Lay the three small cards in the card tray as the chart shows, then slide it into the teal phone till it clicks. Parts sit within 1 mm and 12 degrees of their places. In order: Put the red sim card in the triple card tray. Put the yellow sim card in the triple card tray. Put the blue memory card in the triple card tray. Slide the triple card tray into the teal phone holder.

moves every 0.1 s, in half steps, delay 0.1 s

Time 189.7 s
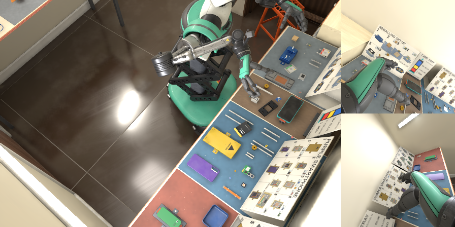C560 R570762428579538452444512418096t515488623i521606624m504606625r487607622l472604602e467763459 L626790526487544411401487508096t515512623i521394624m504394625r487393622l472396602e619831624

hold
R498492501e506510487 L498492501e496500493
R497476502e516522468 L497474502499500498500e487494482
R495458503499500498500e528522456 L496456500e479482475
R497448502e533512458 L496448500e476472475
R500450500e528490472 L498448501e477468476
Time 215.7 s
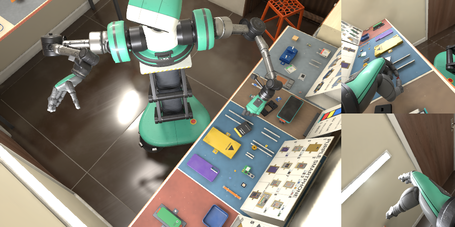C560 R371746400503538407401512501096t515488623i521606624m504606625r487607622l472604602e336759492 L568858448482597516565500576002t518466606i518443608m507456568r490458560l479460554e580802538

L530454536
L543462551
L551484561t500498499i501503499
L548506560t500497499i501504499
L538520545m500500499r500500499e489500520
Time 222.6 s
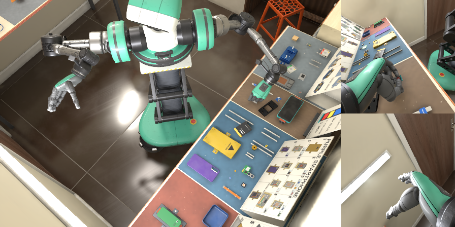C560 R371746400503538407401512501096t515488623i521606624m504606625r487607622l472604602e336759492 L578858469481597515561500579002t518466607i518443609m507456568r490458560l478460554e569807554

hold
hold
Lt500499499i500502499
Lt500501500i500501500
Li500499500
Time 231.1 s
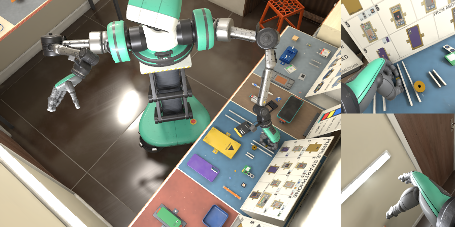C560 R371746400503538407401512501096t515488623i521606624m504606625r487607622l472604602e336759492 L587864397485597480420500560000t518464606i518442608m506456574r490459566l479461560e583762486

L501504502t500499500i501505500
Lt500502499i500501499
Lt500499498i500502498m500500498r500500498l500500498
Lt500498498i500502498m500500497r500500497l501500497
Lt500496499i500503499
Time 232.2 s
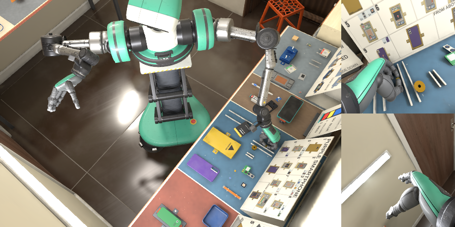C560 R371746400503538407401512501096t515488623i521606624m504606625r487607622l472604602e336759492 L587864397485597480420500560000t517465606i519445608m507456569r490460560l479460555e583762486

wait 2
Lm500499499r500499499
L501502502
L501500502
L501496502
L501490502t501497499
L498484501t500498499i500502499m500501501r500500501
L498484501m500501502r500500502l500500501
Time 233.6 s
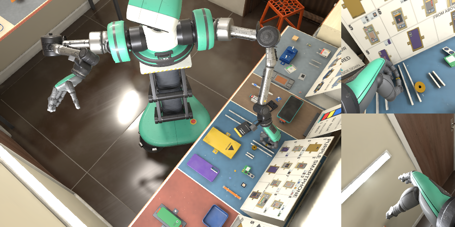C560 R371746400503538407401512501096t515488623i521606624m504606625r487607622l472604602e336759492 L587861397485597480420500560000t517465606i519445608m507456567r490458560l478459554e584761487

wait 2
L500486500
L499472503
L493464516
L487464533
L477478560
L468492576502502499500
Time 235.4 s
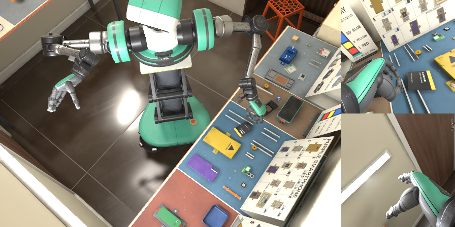C560 R371746399503538408401512501096t515488623i521606624m504606625r487607622l472604602e336759492 L574854430485597481421500562000t517465606i519445608m507456565r490458558l478459552e581798540

L473526562500500500500e458508563
L483536535t501496498
L494538513t501497499i501503499m500500501r500500501
L499532503m500500502l501500501
L500522500r500501502l501500502
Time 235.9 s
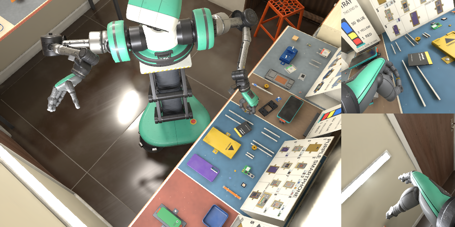C560 R371746400503538407401512501096t515488623i521606624m504606625r487607622l472604602e336759492 L567860446485597481422500562000t518465606i519445608m507456565r490458558l478459552e572802554

L500514500m500500502
L500510500
L500506500
hold
hold
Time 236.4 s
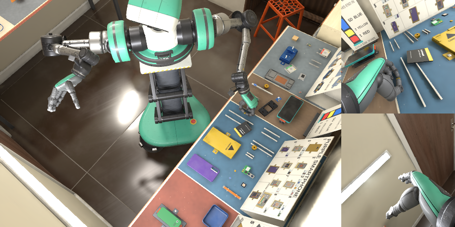C560 R371746400503538407401512501096t515488623i521606624m504606625r487607622l472604602e336759492 L567864446485597481422500562000t518465607i519445609m507456567r490459560l479459554e572803554

Lt500499499i500502499
Lt500499500i500501500
Lt500501500i500499500
Lt500502500i500498500
Lt500503500i500497500
Lt500504500i500496500
Lt500506502i499492501m500500502r500500502l500500501
Lt500505501i499492500m500500504r500501503l500500502
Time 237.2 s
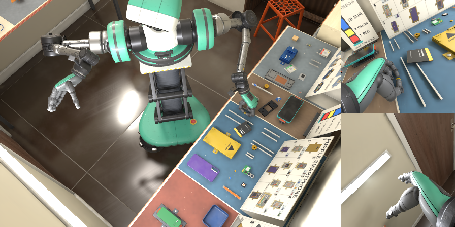C560 R371746400503538407401512501096t515488623i521606624m504606625r487607622l472604602e336759492 L567864446485597481422500562002t518467606i519444608m507456567r490459560l479459554e572803554

Li498493500m499500505r500501505l500500503
Lt499503500i498496500m499500504r500501503l500500502
Lt499501500i499499500m500500503r500500503l501502504
Lt500497499i501504499m500500501r500500501l501501502
Lt500495499i501505499m500500497r500499498l501500499
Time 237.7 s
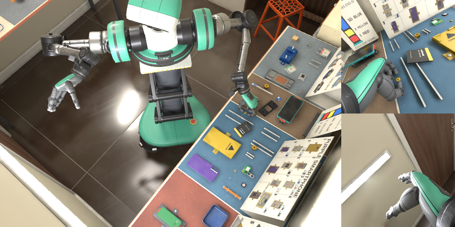C560 R371746400503538407401512501096t515488623i521606624m504606625r487607622l472604602e336759492 L567864446485597481422500562011t518471606i518435608m506456573r490460564l478459557e572803554

Lr500500497
Li500503499m500500497
L500496500l500500499
L500488500t500501500i500499500m500500501r500500501l501500500
L500482500500504500500t500503501i500497501m500500502r500500502l500500502
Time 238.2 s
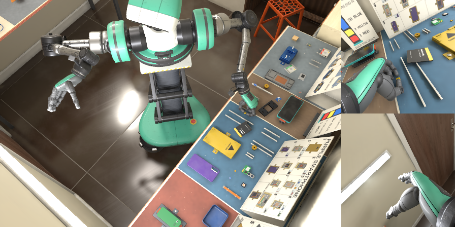C560 R371746400503538407401512501096t515488623i521606624m504606625r487607622l472604602e336759492 L567864446485597481422500562003t518466605i518441606m506456570r490460563l479460557e572803554

L502482499500512500500i499496501
L501486497500522500500t500503501i499497501m500500502r500500502e497494511
L502492499500534500500m500500502r500500502l500501501e488500516
L502494499500546500500t500501500m500500502e489498518
L502492499500552500500m500500502l500501501e497490511
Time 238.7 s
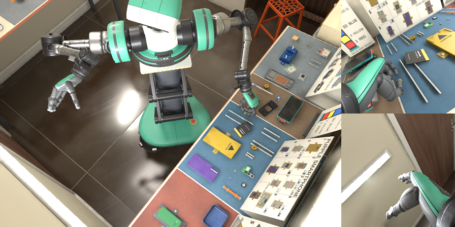C560 R371746400503538407401512501096t515488623i521606624m504606625r487607622l472604602e336760492 L567861446483597483429499571008t518469606i518437607m506456572r490460565l479460558e571801556

L502492499500552500500e504490502
L502490499497554499500e506490499
L502492499498554501500e508498491
L501492497500554500500e509508483
L501492497500554500500e508518477
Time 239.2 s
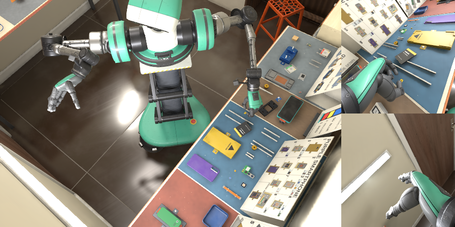C560 R371746400503538407401512501096t515488623i521606624m504606625r487607622l472604602e336759492 L568859446477597494474500596009t518470606i518436608m506457574r490460566l478461560e572799556

L501494497498554501500e512514472
L501494497498556501500
L502494496500556500500
L505498497500554500500
L505502497500554500500
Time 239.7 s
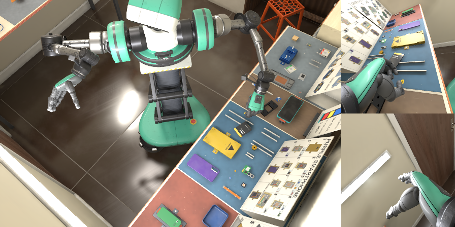C560 R371746400503538407401512501096t515488623i521606624m504606625r487607622l472604602e336759492 L568857446476597506523500597009t518470606i518436608m506457574r490460566l478461560e576801548

L503504498500550500500
L502504496500540500500
L503502498500530500500
L502500499500520500500
L500500500500512500500
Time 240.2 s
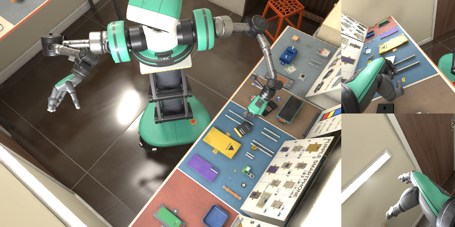C560 R371746399503538407401512501096t515488623i521606624m504606625r487607622l472604602e336759492 L569858445480597515560500580009t518470606i518436608m506457574r490460566l478461560e582798537

L500500500500506500500
L500500500
hold
hold
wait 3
L497506502500502500500
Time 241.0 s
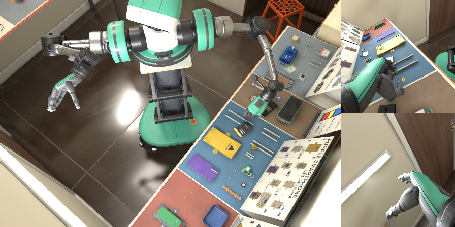C560 R371746400503538407401512501096t515488623i521606624m504606625r487607622l472604602e336759492 L569858445481597516564500577009t518470606i518436608m506457574r490460566l478461560e583797535

L491514505e501496502
L488520507500502500500
L488524507500504500500
L493522504
L498516501
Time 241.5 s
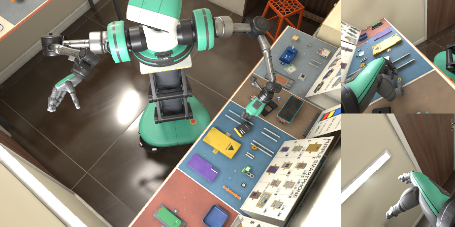C560 R371746400503538407401512501096t515488623i521606624m504606625r487607622l472604602e336759492 L567863446482597516566500575009t518470606i518436608m506457574r490460566l478461560e583797535

L500510500
L501510502500502500500
hold
L499510503i500499501
hold
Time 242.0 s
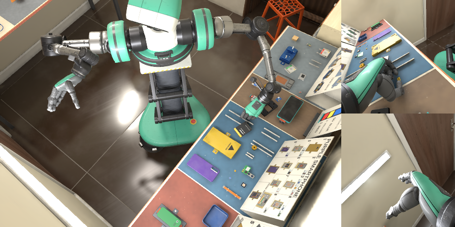C560 R371746400503538407401512501096t515488623i521606624m504606625r487607622l472604602e336759492 L567863446481597515567501574008t518470606i518437607m506457574r490460566l478461560e583798535

hold
Li499498502
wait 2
L499504503i499498502
L500498504
hold
L499500503502504499500
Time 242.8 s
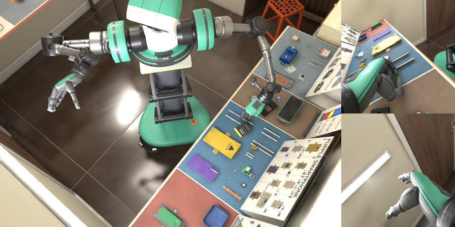C560 R371746400503538408401512501096t515488623i521606624m504606625r487607622l472604602e336759492 L567863447481597515567501574009t518470606i517436609m506457574r490460566l478461560e583798535

L499502503
L499506503
Li500500499
Li500501499
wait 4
Li500501500
hold
hold
Lt500495500i501505500
hold
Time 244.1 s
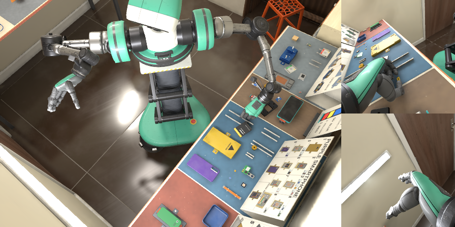C560 R371746400503538407401512501096t515488623i521606624m504606625r487607622l472604602e336759492 L567863447482597516568501573009t518470606i518436608m506456574r490460566l478461560e583798535

L501504502
Li500505500
Li500505500
Lt500499500i500505500
Lt500498500i501505500
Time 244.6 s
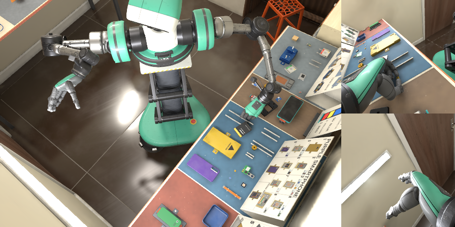C560 R371746400503538407401512501096t515488623i521606624m504606625r487607622l472604602e336759492 L567864447482597516568500573000t518465606i518443608m506456574r490460566l478461560e583798535

Lt500497500i501505500
Lt500497500
Lt500497500
Lt500496500
Lt500496500
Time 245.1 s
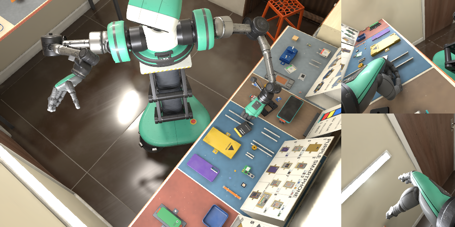C560 R371746400503538407401512501096t515488623i521606624m504606625r487607622l472604602e336759492 L567864447482597516568500573000t518462606i519449608m506457574r490460566l478461560e583798535

Lt500498500
Lt500498499i500503498m500500499r500500499l501500499
Lm500500497r500500497l501499498
Ll501500497
Lm500500497r500500497
Lm500500497r500500497l500500498
Lm500500497r500499498
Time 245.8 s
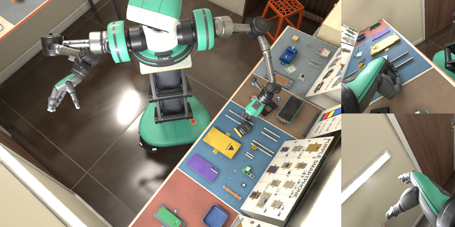C560 R371746400503538407401512501096t515488623i521606624m504606625r487607622l472604602e336759492 L567864447482597516568500573000t517460607i519449608m506456571r490460563l479461557e583798535

Lr500499498l500499499
L500498500t500498499
Lt500499499
L500496500
L500494500
L500488500
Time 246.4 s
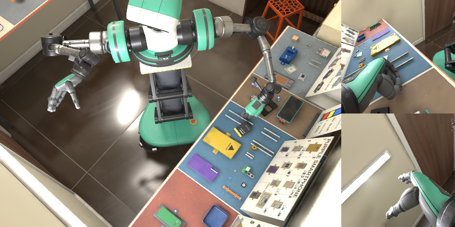C560 R371746400503538407401512501096t515488623i521606624m504606625r487607622l472604602e336759492 L567863447482597516568500573000t517460606i519449608m507456569r490459561l479460555e583798535

L500484500i501502499
L498486501
L500492500
hold
hold
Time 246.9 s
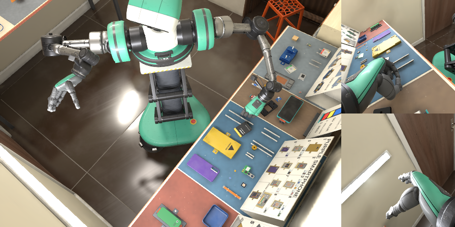C560 R371746400503538407401512501096t515488623i521606624m504606625r487607622l472604602e336759492 L567860447482597516568500573000t517461606i520449608m506456569r490459561l479460555e583797535

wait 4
L503492498500498500500t500500499i500500499
L507484496500496500500t500504500i499495500m500500502r500500502l500500502
L508482493500494500500t500508501i499489500m500500505r500501503
L506486494t500510502i498488500m500500505r500502503
L503492498t500507501m500500504r500501503l500500502
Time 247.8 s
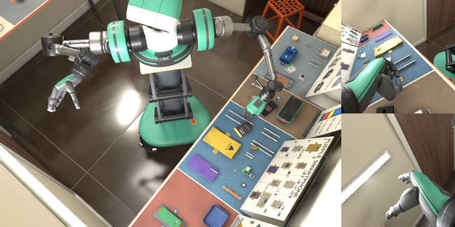C560 R371746400503538407401512501096t515488623i521606624m504606625r487607622l472604602e336759492 L568858446482597516566500575000t517464606i519444608m506457571r490459563l479460557e583797535

Lt501503499
Lt500500499
Lr500499501l500501501
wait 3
L497506502
L492514502
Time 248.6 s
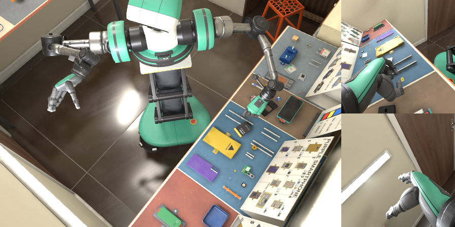C560 R371746400503538407401512501096t515488623i521606624m504606625r487607622l472604602e336759492 L568857446481597516566500575009t517470606i518436608m506457574r490460566l478461559e583797535

L490520503500502500500e502496499
L490522503
L495520503500502500500
L498516501500502500500
L500508500
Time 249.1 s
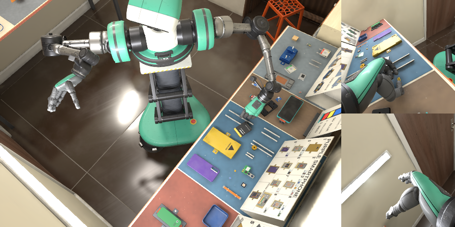C560 R371746400503538407401512501096t515488623i521606624m504606625r487607622l472604602e336759492 L566862447482597516567500575009t517470606i518436608m506457574r490460566l478461559e583797535

L500506500
hold
hold
hold
Li499500501
hold
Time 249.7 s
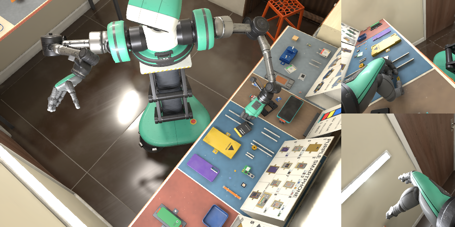C560 R371746400503538407401512501096t515488623i521606624m504606625r487607622l472604602e336759492 L566863446482597516567501574009t517470606i518436608m506457574r490460566l478461559e583797535

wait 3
Lt500495500i500505500
hold
Li501505500
Li501506500
Lt500499500i500505500
Lt500499500i500505500
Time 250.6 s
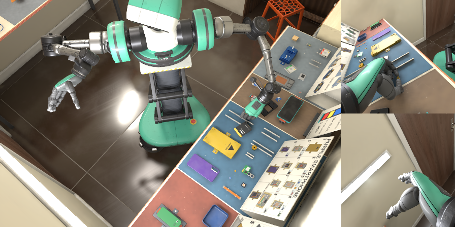C560 R371746400503538407401512501096t515488623i521606624m504606625r487607622l472604602e336759492 L566864446482597516567500574002t517465607i518441608m506457574r490460566l478461559e583797535

Lt500498500i500505499
Lt500497500
Lt500497500
Lt500496500i500502500
Lt500496500
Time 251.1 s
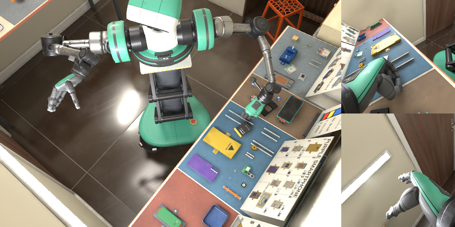C560 R371746400503538407401512501096t515488623i521606624m504606625r487607622l472604602e336759492 L567864446482597516567500574000t517462607i519448608m507457574r490460566l478461559e583797535

Lt500495500i500501500
Lt501498498i501503498m500500499r500500499
Lt501498498m500500497r500500497l501500498
hold
Lm500500497r500500497l501500497
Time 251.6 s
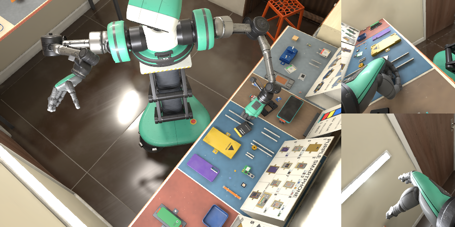C560 R371746400503538407401512501096t515488623i521606624m504606625r487607622l472604602e336759492 L567864446482597516567500574000t517460607i519448608m507457574r490460566l478461559e583797535

Li500503499m500500497r500500497l500499498
Lm500500497r500499498l500499498
hold
Li500502499r500499499
hold
L500498500
L500496500
L498492501
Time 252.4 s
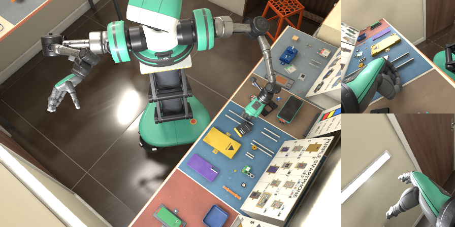C560 R371746400503538407401512501096t515488623i521606624m504606625r487607622l472604602e336759492 L567864446482597516567500574000t518460606i519449608m507456569r490459561l479460555e583797535

L498488501i500501499
L500484500t500498499
L502486499
hold
hold
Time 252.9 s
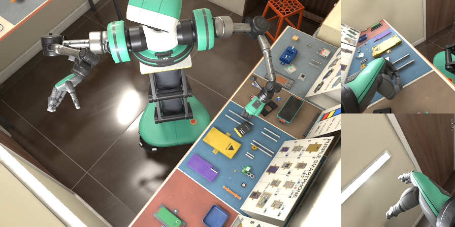C560 R371746400503538407401512501096t515488623i521606624m504606625r487607622l472604602e336759492 L566861446482597516567500574000t517460606i519449608m507456569r490459561l479460555e583797535

hold
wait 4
L503492498t500500499i500500499
L506484494t500504500i499494500m500500502r500500502l500500502
L506482494500502500500t500509500i499488500m500501504r500501504
L506486494t500510500i498487500r500501505
